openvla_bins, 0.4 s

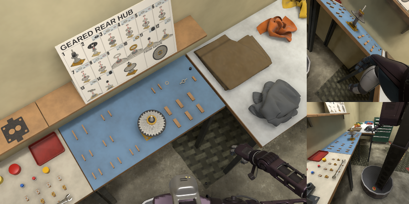R 369 242 1434, 1 40 92, -67 -68 30, 41, tips 13 12 104, 20 66 105, 5 66 105, -8 34 56, -18 33 50. Base. Camera 2256, -1 -40 -92

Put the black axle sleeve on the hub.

122 127 148 129 143 161 129 128 128 128 128 128 128 128 128 128 128 128 128 128 128 128 128 128 128
